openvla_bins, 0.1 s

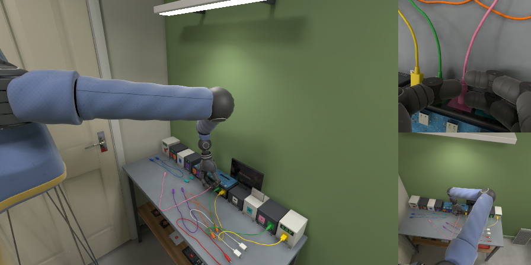R 70 320 1163, 15 97 19, -67 -4 74, 1, tips 0 -14 159, 15 8 161, -15 10 161. Base. Camera 814, 1 -91 -41

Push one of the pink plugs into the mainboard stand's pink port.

128 128 128 128 128 128 7 128 127 128 128 129 128 128 129 128 128 128 128
